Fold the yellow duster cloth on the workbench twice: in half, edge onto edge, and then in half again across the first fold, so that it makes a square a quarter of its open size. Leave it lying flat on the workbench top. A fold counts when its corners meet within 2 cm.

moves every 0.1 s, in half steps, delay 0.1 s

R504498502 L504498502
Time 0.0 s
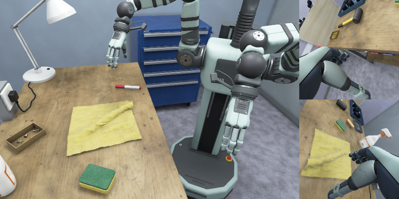C538 R472593435501600500466501406080t513490603i518589604m503590605r489590602e540528463 L556603341500600500535500594081t513510603i518411604m503411605r489410602e626546394

R502494502 L504494502
R502484500e498486498 L502484502e498488500
R504472500e498472498 L502472500e498474498
R504460502e498462498 L502460502e498464498
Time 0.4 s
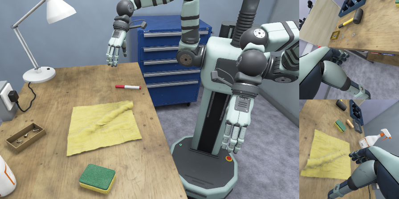C538 R472591435501600501466501406080t513490603i518589604m503590605r489590602e540527463 L556601341500600500535500594081t513510603i518411604m503411605r489410602e626545394

R504450502e500460502 L504452502e498460502
R502448502e500458502 L504450502e498458504
R502452502e498458500 L504452502e496458502
R504456502e498458498 L502456500e496460500
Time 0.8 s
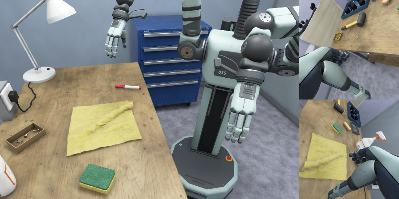C538 R472580435501600501466501406080t513490603i518589604m503590605r489590602e541518464 L556591341500600500535500594081t513510603i518411604m503411605r489410602e626536394

R504458500e498458498 L502458500e498460498
R504456500e498458498 L502458502e498460498
R502456500e498458498 L504458502e498460498
R502456502e498460498 L504458502e498460500
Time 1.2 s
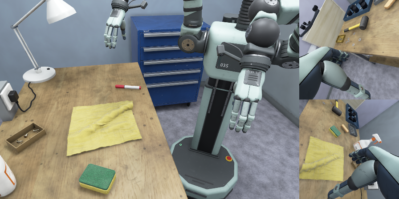C538 R472571435501600501466501406080t513490603i518589604m503590605r489590602e541509464 L556582341500600500535500594081t513510603i518411604m503411605r489410602e626527394

R504458502e498460498 L504458502e498460500
R504458502e498460498 L502458502e498462500
R504460502e498460498 L502460500e498462498
R502464502e496460496 L504464500e498462496
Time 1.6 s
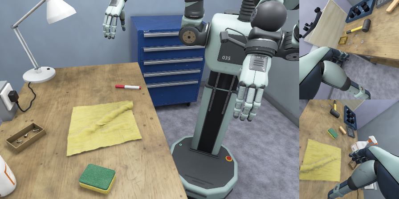C538 R472562435501600501466501406080t513490603i518589604m503590605r489590602e541500464 L556573341500600500535500594081t513510603i518411604m503411605r489410602e626518394

R502476502e494464494 L504476502e500468494
R504488500 L504488502
R504496500
hold
